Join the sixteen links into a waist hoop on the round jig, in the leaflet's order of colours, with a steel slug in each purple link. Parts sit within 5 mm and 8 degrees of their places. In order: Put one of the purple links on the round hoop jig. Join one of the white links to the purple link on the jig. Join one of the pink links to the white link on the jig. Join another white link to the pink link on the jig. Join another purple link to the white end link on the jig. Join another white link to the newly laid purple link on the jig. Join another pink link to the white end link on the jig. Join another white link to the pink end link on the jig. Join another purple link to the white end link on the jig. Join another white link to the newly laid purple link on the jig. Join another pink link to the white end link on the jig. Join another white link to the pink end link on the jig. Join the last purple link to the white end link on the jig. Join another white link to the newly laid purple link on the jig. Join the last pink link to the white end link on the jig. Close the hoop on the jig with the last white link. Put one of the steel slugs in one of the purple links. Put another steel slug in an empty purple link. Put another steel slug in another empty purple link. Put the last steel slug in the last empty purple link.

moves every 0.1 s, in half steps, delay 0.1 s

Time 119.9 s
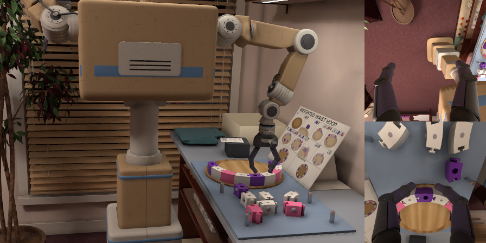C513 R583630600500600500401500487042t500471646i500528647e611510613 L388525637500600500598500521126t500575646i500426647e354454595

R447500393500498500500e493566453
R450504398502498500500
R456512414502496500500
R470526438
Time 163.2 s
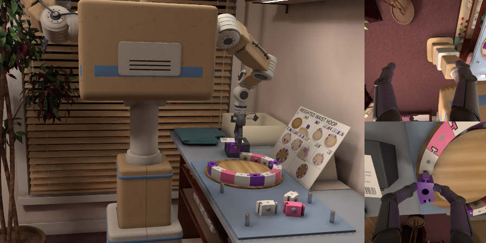C513 R572631690500600500506500400028t500478645i500522645e585537644 L388525637500600500598500521126t500575646i500426647e354454594

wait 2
R500500498500502500500
R500502498
R500502498500502500500
R500504498500502500500
R500506498
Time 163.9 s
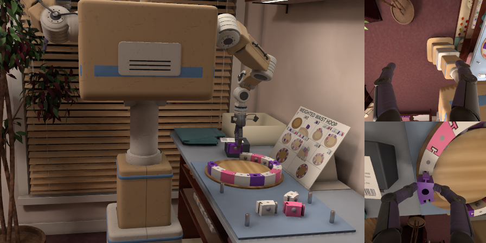C513 R572632690500600500505500400028t500478645i500522645e585537645 L388525637500600500598500521126t500575646i500426647e354454594

R500506498
R500506498
R500506498
R497506496
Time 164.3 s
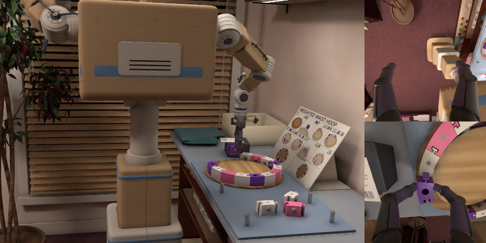C513 R572634690500600500505500400028t500478645i500522645e583538645 L388525637500600500598500521126t500575646i500426647e354454594

R497506496
R500506498
R500508498
R500508498
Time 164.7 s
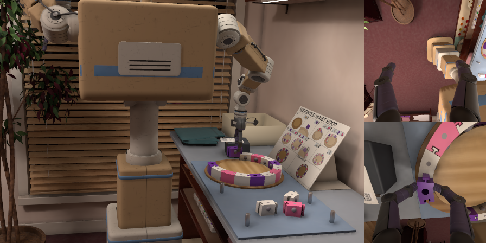C513 R572636690500600500505500400028t500478645i500522645e582539645 L388525637500600500598500521126t500575646i500426647e354454594

R499506496
R497506496500498500500
R500506498
R500506498
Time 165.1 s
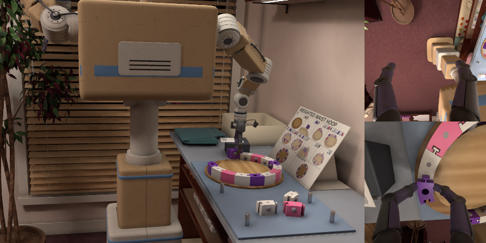C513 R573639690500600500505500400028t500478645i500522645e581540646 L388525637500600500598500521126t500575646i500426647e354454594

R500506498
R499508496
R498506498
R497506496
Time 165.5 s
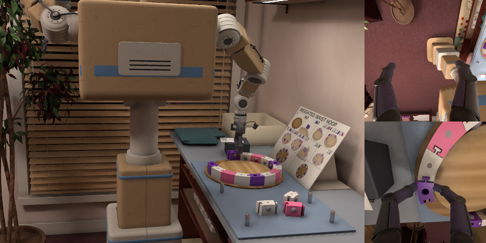C513 R573641690500600499505499400028t500478645i500522645e579541646 L388525637500600500598500521126t500575646i500426647e354454594

R497504496
hold
R500498498
hold
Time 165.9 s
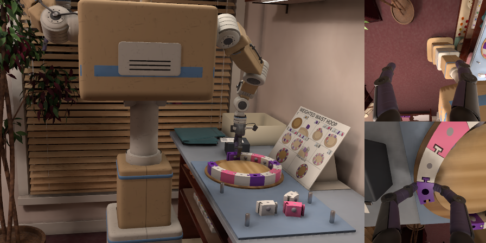C513 R572643690500600499506499400028t500478645i500522645e578542647 L388525637500600500598500521126t500575646i500426647e354454594

hold
Rt500519493i500472488
Rt500502500i500497500
Rt500498500i500502500
Rt500496500i500503500
Ri500502500
hold
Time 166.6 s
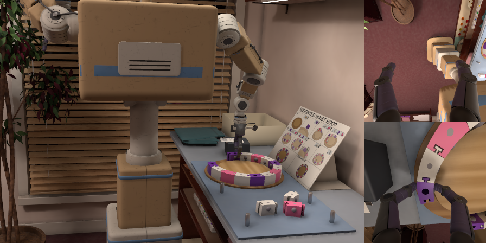C513 R572643690500600499506499400034t500475645i500525646e578542647 L388525637500600500598500521126t500575646i500426647e354454594

Ri500501500
hold
R499488496i500502500
R499474496t500499500
R500458490t500498501i500502501
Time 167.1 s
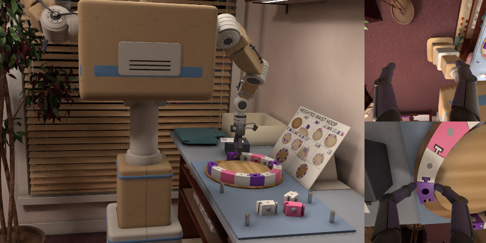C513 R572643690500600499506499400037t500473645i500526646e579541646 L388525637500600500598500521126t500575646i500426647e354454594

R500442476
R503442451i500501500
R509462414t500499500
R511482387
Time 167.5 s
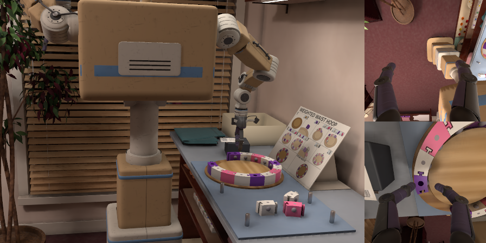C513 R573632685500600500506500400041t500471646i500528647e589536641 L388525637500600500598500521126t500575646i500426647e354454594

R511492375
R511496371
R511498373500498502500
R509500373
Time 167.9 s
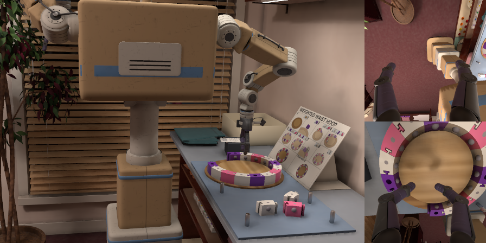C513 R576630660500600500506500400042t500470646i500528646e602528625 L388525636500600500598500521126t500575646i500426647e354454594

R509498373
R511498373498498500500
R511498375
R511498373
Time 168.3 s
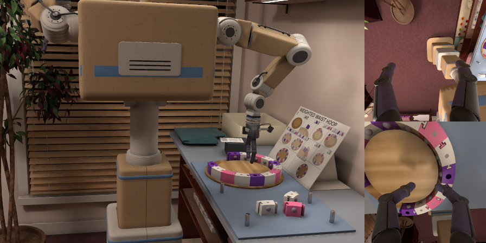C513 R578630633500600500507500400042t500470646i500529646e609516617 L388525637500600500598500521126t500575646i500426647e354454595

R511498373
R511498375
R511498375
R511498375502498502500
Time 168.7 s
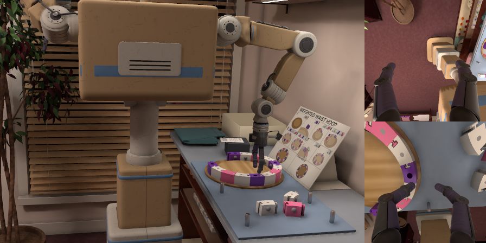C513 R580630606500600499508499400042t500470646i500529646e611511613 L388525637500600500598500521126t500575646i500426647e354454595

R511498377
R513500375
R509502377
R507512398
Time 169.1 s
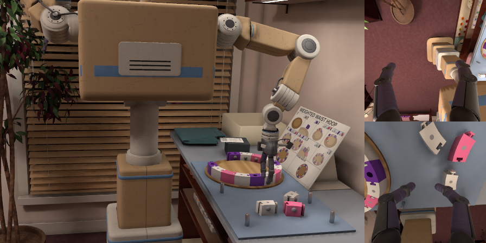C513 R583630578499600499509499400042t500470646i500529646e611518604 L388525637500600500598500521126t500575646i500426647e354454595

R504528431502500498500e485548456
R502530461
R500518486
R499506496
